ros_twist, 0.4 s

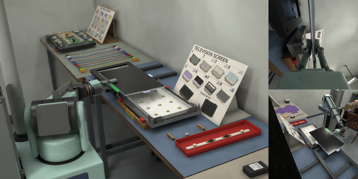R 491 631 913, 100 1 5, -5 0 100, 9. Base. Camera -118 -1017 1632, 37 84 -40, 90 -43 -6

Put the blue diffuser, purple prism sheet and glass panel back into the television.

twist: {linear: {x: 0.018, y: -0.216, z: 0.000}, angular: {x: 0.00, y: 0.00, z: 0.00}}
gripper: {position: 0.007}
cmd_vel: {linear: {x: 0.000, y: 0.000}, angular: {z: 0.000}}
